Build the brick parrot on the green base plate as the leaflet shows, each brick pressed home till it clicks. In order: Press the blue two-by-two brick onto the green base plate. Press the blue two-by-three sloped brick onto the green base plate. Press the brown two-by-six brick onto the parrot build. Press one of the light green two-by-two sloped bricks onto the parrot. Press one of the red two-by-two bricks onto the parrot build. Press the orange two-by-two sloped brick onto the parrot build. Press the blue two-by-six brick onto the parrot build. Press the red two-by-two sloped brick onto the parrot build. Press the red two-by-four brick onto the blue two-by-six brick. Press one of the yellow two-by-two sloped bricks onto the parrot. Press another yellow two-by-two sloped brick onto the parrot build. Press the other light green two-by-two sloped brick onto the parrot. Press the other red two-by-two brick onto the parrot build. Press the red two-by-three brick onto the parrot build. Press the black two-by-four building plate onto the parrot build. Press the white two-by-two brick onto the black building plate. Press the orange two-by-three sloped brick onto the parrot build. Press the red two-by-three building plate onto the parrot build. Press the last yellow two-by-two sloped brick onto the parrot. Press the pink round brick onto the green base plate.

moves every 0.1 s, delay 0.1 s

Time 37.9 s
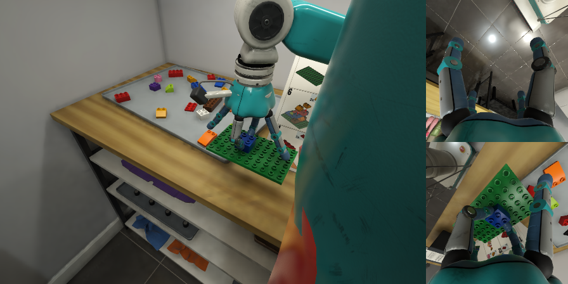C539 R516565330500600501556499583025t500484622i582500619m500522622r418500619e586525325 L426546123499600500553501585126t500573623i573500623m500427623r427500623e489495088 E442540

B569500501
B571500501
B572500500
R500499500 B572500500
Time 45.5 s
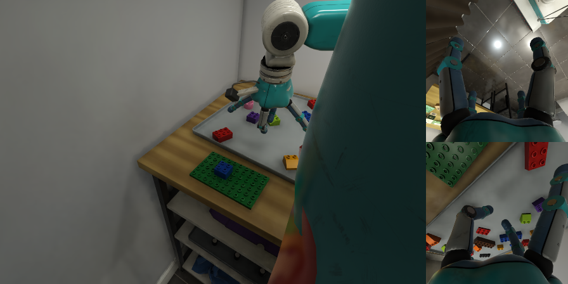C539 R538570356509598518547480586022t500484623i596500609m500520623r404500609e602505329 L426546123499600500553501585126t500573623i573500623m500427623r427500623e489495088 E442540

R553489541508495495500t500505500m500496500
R553490540508495496500t500505500m500496500
R553491541508495496500t500505500m500496500
R553493541508495496500m500496500
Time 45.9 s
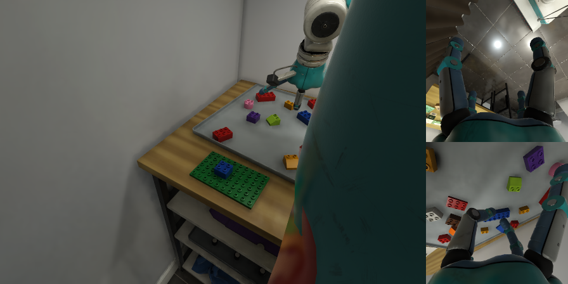C539 R561566374513595529539468586012t500490623i596500609m500515623r404500609e613491324 L425546123499600500553501585126t500573623i573500623m500427623r427500623e489494088 E442540

R554496541509495496500m500495500e513482488
R554501541509495496500m500495500e509487491
R553505540509495497500m500495500e506494493
R550507538508495497500t500506497i499500501m500493496r501500501
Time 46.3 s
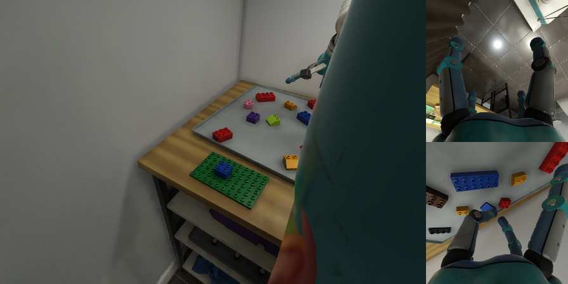C539 R584566392515590542530456584005t500492623i596500609m500510623r404500609e617485320 L425546123499600500553501585126t500573623i573500623m500427623r427500623e489495088 E442540

R545508534507496497500t500501500i501500500m500498500r499500500
R534513526506497498500t500499501
R523517517504498499500
R512517508502499499500
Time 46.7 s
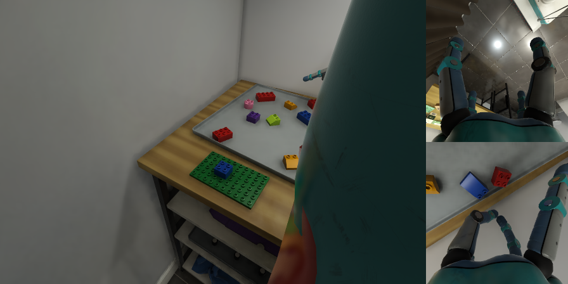C539 R599572404515586550525448582002t500492623i596500609m500508623r404500609e616489320 L425546123499600500553501585126t500573623i573500623m500427623r427500623e489495088 E442540

R503514503
R499508500
hold
R500499500
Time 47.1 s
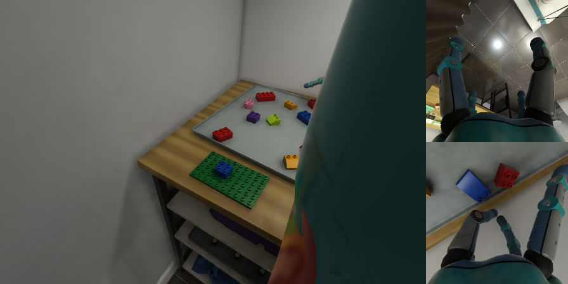C539 R600576404516585550524447582003t500492623i595500610m500508623r405500610e614492321 L426546123499600500553501585126t500573623i573500623m500427623r427500623e489495088 E442540

hold
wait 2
R500508500
R500516500
R499518500
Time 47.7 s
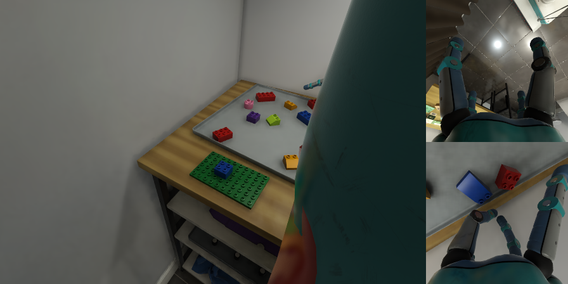C539 R600579404516585550524447581003t500492623i595500610m500508623r405500610e613495321 L425546123499600500553501585126t500573623i573500623m500427623r427500623e489495088 E442540

R500515498
R500509492
R500503487
R499499485t500499500
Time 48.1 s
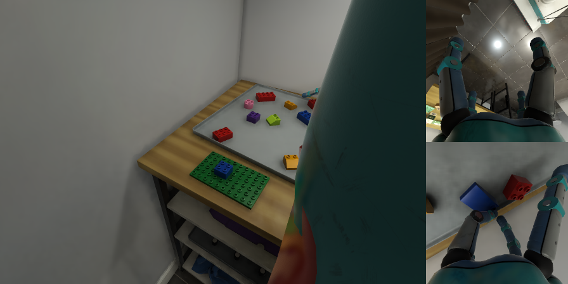C539 R600584401516585550524447581002t500493623i595500610m500508623r405500610e613498319 L426546123499600500553501585126t500573623i573500623m500427623r427500623e489495088 E442540

R500498487e506496492
R500494493t500499500e505494496
R500490498e504492499
R499484500e505488499
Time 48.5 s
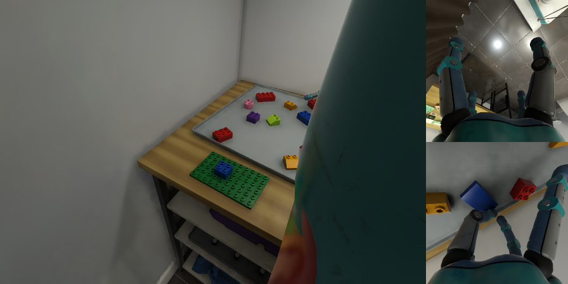C539 R599582398516585550524447582003t500492623i595500610m500508623r405500610e616496316 L425546123499600500553501585126t500573623i573500623m500427623r427500623e489495088 E442540

R500480500e505485501
R500482500
R500486500
R500491500
